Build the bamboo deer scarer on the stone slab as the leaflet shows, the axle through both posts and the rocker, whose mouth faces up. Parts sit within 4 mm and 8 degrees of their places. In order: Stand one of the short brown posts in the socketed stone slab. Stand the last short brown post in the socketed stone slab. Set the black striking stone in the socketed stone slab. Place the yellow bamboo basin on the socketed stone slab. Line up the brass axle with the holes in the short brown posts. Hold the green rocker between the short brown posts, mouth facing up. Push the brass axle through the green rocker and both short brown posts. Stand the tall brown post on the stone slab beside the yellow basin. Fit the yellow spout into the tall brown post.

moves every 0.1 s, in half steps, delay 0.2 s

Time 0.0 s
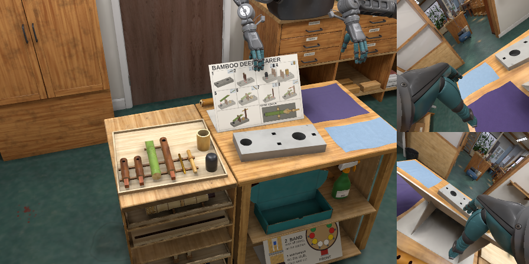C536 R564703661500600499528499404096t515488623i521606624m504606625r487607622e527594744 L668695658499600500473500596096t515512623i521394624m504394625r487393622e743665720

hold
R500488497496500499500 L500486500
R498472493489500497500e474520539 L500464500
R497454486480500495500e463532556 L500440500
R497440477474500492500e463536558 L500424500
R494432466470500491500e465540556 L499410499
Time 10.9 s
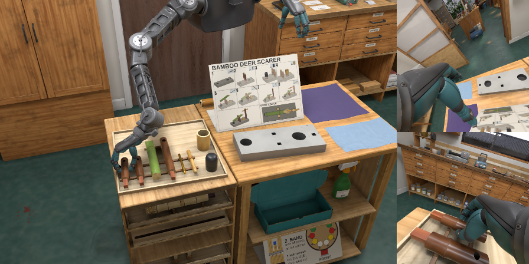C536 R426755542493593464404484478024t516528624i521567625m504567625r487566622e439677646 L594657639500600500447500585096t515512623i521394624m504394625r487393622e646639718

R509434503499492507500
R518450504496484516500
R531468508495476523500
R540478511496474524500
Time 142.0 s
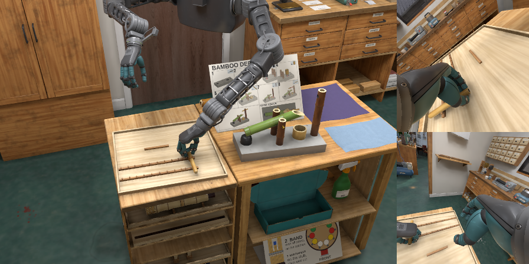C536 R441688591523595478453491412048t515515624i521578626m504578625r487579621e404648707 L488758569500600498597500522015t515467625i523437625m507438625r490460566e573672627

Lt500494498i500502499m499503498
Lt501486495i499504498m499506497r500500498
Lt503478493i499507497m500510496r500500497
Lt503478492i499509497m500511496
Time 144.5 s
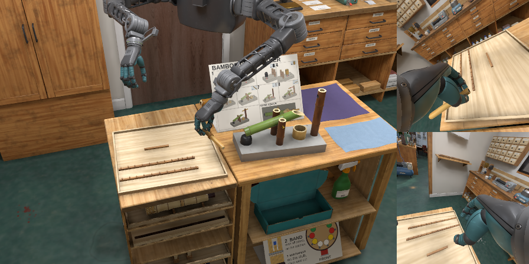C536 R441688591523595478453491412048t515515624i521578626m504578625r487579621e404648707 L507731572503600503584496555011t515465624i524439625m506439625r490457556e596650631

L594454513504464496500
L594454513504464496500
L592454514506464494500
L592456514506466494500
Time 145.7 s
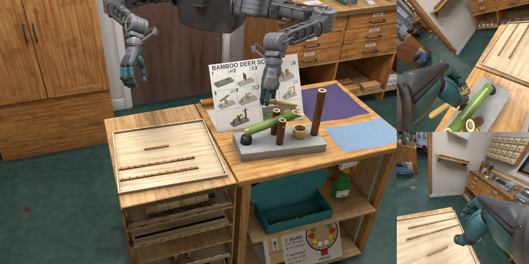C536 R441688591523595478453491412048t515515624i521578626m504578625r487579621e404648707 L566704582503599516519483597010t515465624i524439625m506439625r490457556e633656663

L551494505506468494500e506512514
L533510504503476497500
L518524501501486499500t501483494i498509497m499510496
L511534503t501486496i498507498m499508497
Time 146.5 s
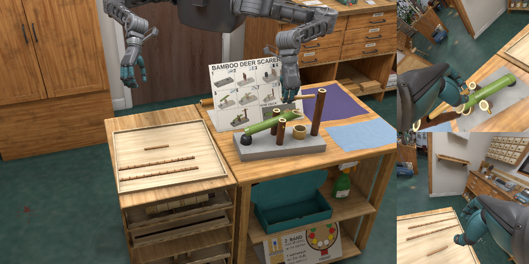C536 R441688591523595478453491412048t515515624i521578626m504578625r487579621e404647707 L583705584501598521487479597011t515465624i523439625m506440625r490457556e637659670

hold
L503500500
L509502503500498503500
L510502504
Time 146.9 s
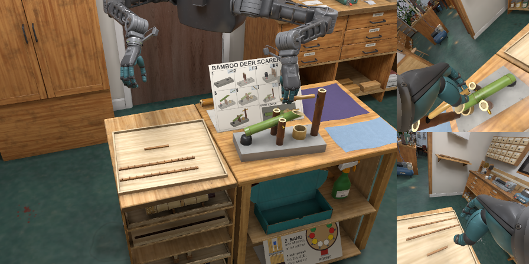C536 R441688591523595478453491412048t515515624i521578626m504578625r487579621e404647707 L583705584501598521487479597011t515466625i523439625m506440625r490457556e637659670

L509500503
L507500501
L507500501
L504500501
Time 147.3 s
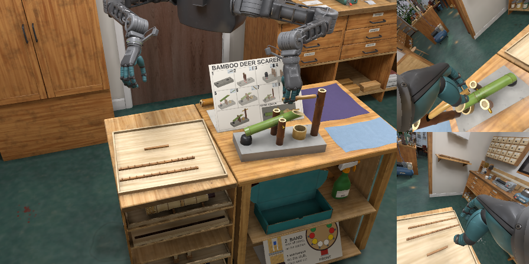C536 R441688591523595478453491412048t515515624i521578626m504578625r487579621e404647707 L585705585499598521487479597011t515466625i523440625m506440625r490457556e637660672

hold
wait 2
L500502500
L503504500
L507502501
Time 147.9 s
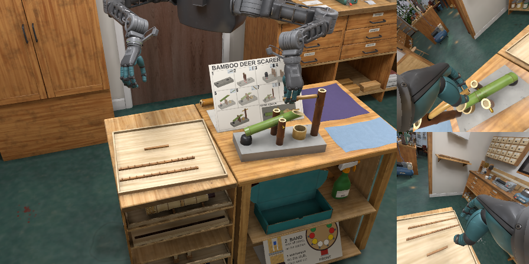C536 R441688591523595478453491412048t515515624i521578626m504578625r487579621e404647707 L586705585499598521487479597011t515466625i523440625m506440625r490457556e638660672

L511500503
L511500503
L513500501
L513500501499500501500
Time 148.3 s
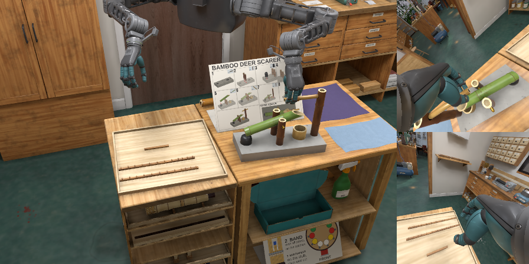C536 R441688591523595478453491412048t515515624i521578626m504578625r487579621e404647707 L587706585499598521487479597011t515466625i523440625m506440625r490457556e638661673

L513500501
L511500503
L510498501
L511498500t500485495m500507497
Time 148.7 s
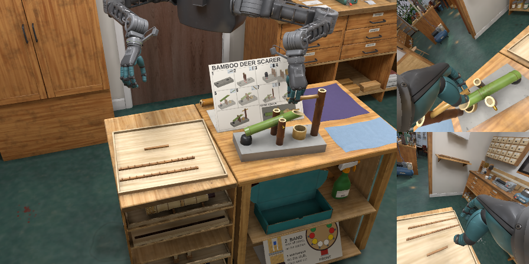C536 R441688591523595478453491412048t515515624i521578626m504578625r487579621e404647707 L590706586499598520487480597011t515466625i523439625m506440625r490457556e639662675

L513498501
L513500501501498501500
L511500503
L511500503
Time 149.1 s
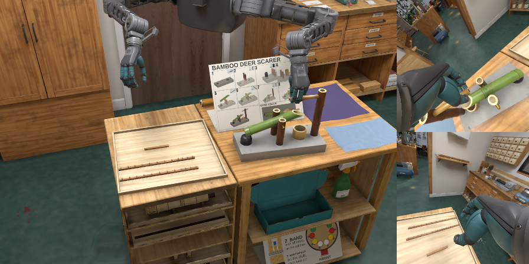C536 R441688591523595478453491412048t515515624i521578626m504578625r487579621e404647707 L592705586499598520487480597011t515466625i523440625m507440625r490457556e639662677

L511500503
L513500501
L511500500
L511500500
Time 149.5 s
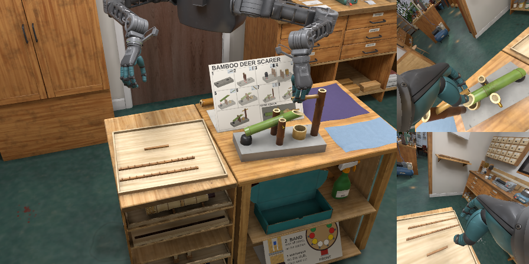C536 R441688591523595478453491412048t515515624i521578626m504578625r487579621e404647707 L594705586498598521486479597011t515466625i523440625m507440625r490457556e640663678

L511500503
L511500503
L511500503
L513500501
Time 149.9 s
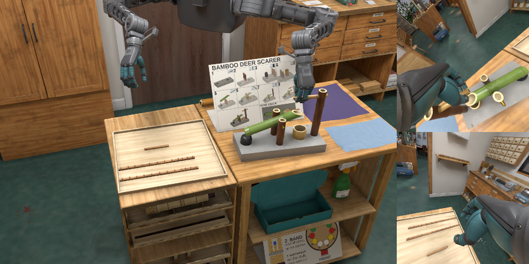C536 R441688591523595478453491412048t515515624i521578626m504578625r487579621e404647707 L597705587498598521486479597011t515466625i523440625m507440625r490457556e640663679

L513500501e500512506
L511500503e500512506
L510500501
L511500503
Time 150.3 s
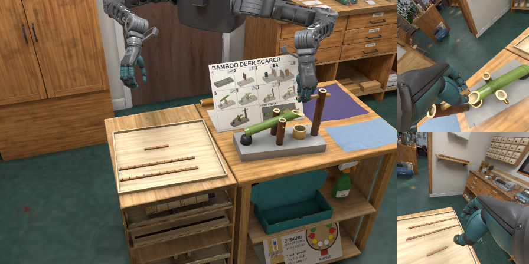C536 R441688591523595478453491412048t515515624i521578626m504578625r487579621e404647707 L599705587498598521486479597011t515466625i523440625m507440625r490457556e640664681

L513500501
L511500503
L511500503
L513500501
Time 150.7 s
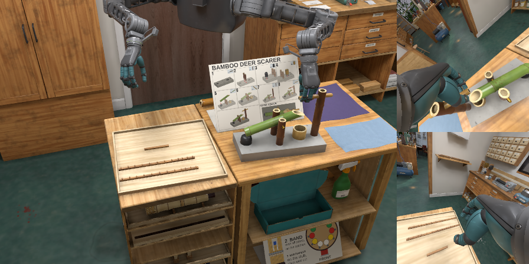C536 R441688591523595478453491412048t515515624i521578626m504578625r487579621e404647707 L602705587498598521486479597011t515466625i523440625m507440625r490457556e641665682

L513500501
L511500503
L511500503
L513500501
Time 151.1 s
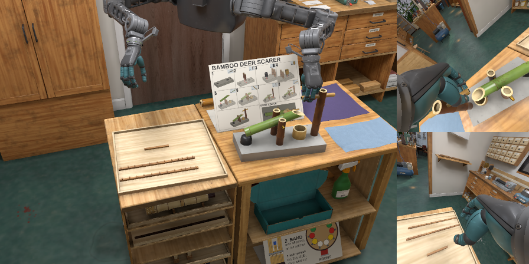C536 R441688591523595478453491412048t515515624i521578626m504578625r487579621e404647707 L604705588498598521486479597011t515466625i523440625m507440625r490457556e641666683

L510500501
hold
L500500500
hold
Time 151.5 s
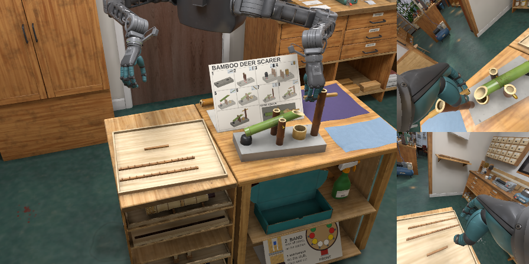C536 R441688591523595478453491412048t515515624i521578626m504578625r487579621e404647707 L607705588498598521486479597011t515466625i523440625m507440625r490457556e641666685

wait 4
Lt500492498i500504499m499504499
Lt500499500i500501500m500501500
Lt500502500i500498500m500498500
Lt500504500i499496500m501496500
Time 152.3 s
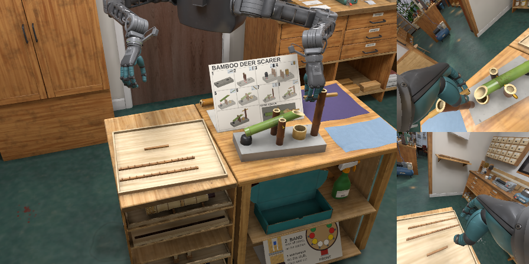C536 R441688591523595478453491412048t515515624i521578626m504578625r487579621e404647707 L607705588498598521486479597012t515466625i523439625m507439625r490457556e641666685

Lt500508500i500491500m500492500r500501502
Lt500508500i500493500r500501505
Lt500505500i501497500m499497500r500503506
Lr500502506
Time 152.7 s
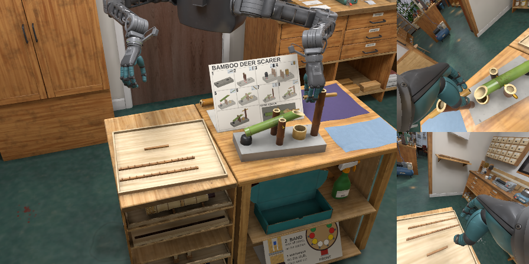C536 R441688591523595478453491412048t515515624i521578626m504578625r487579621e404647707 L607705588498598521486479597024t515472625i523433626m507433626r490458557e641666685

Lt500499500r500501505
Lr500500504
L500488497
L500466494
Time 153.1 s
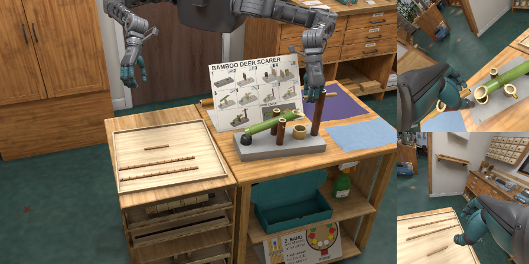C536 R441688591523595478453491412048t515515624i521578626m504578625r487579621e404647707 L607705588498598521486479597028t515475625i524432625m506432626r490460564e641666685

L501440493
L501416493e494496477
L500406497
L500406500
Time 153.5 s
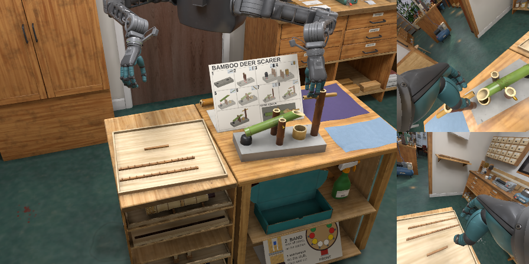C536 R441688591523595478453491412048t515515624i521578626m504578625r487579621e404647707 L607696587498598521486479597027t515474625i524432625m506432626r490460566e641665683

L501420501500500500500
L500438500
L500460500
L500480500
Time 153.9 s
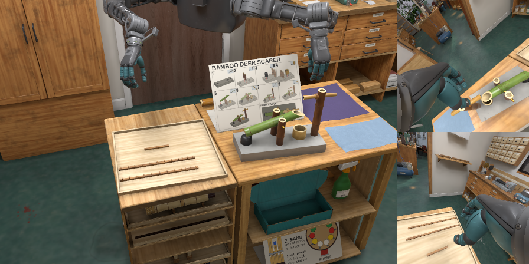C536 R441688591523595478453491412048t515515624i521578626m504578625r487579621e404647707 L607678587498598520486480597027t515474625i524432625m506432626r490460566e640663678

hold
hold
hold
hold
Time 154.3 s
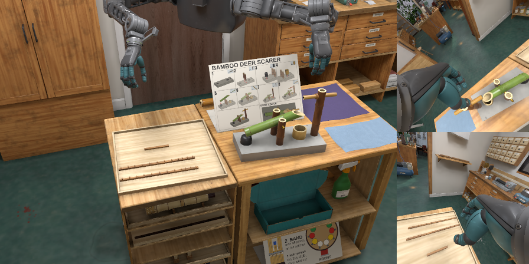C536 R441688591523595478453491412048t515515624i521578626m504578625r487579621e404647707 L607674587498598520486480597027t515474625i524432625m506432626r490460566e639661676

hold
hold
hold
hold
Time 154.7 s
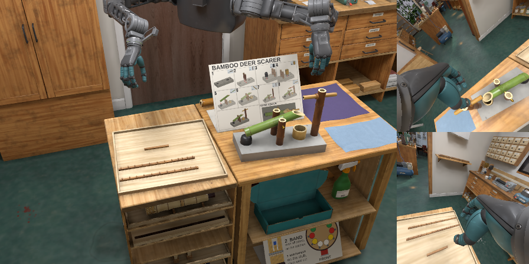C536 R441688591523595478453491412048t515515624i521578626m504578625r487579621e404647707 L607674587498598520486479597027t515474625i524432625m506432626r490460566e639661676

hold
hold
hold
hold
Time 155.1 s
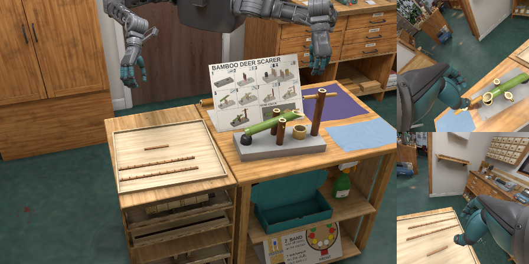C536 R441688591523595478453491412048t515515624i521578626m504578625r487579621e404647707 L607674587498598520486479597027t515474625i524432625m506432626r490460566e639661676

done
